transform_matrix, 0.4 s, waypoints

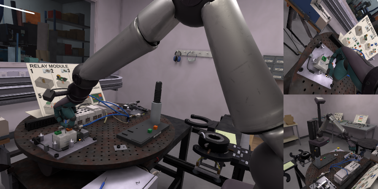R 666 -89 970, 1 -15 -99, 98 -21 4, 0, tips 18 36 106, 20 53 108, 6 45 64, -10 42 58, -22 41 52. Base. Camera 224 356 1237, 34 -92 -21, -93 -36 9
matrix: 0.209 0.978 0.007 0.666 0.968 -0.206 -0.145 -0.089 -0.141 0.037 -0.989 0.970; gripper: 0.000; thumb: 0.018 0.036 0.106; index: 0.020 0.053 0.108; middle: 0.006 0.045 0.064; ring: -0.010 0.042 0.058; little: -0.022 0.041 0.052
base: 0.000 0.000 0.000

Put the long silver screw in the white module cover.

matrix: 0.209 0.978 0.008 0.667 0.968 -0.205 -0.145 -0.091 -0.140 0.038 -0.989 0.967; thumb: 0.018 0.040 0.104; index: 0.020 0.050 0.106; little: -0.021 0.041 0.053
